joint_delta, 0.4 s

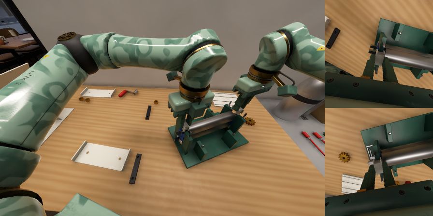R joints 109 30 -84 86 -129 124 154, 567 -157 157, 0 -1 -100, -62 78 -1, 19. L joints 114 18 -87 109 -115 113 -87, 424 26 157, 0 0 -100, 63 -78 0, 19. Torso joints 229. Base. Head 19 45. Camera 192 26 445, 67 23 -70, 32 -95 0

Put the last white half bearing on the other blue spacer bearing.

R490497499494499494500494 L494495493501492492503494 B500500500 E499500
